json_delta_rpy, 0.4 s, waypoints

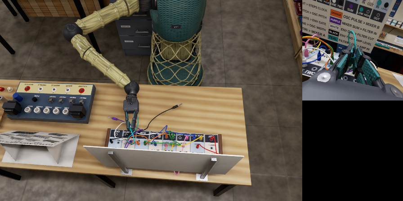R 935 -211 986, 99 9 -4, 9 -100 0, 12. Base. Camera 1381 21 2160, -46 -10 -88, -9 99 -7

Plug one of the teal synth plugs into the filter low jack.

{"arm": {"position": {"x": 3.3, "y": 0.1, "z": -22.1}, "rotation": {"roll": 0.1, "pitch": -1.2, "yaw": 0.3}, "grip": 0.00}, "base": {"forward": 0.2, "left": 0.0, "turn_left": 0.0}}
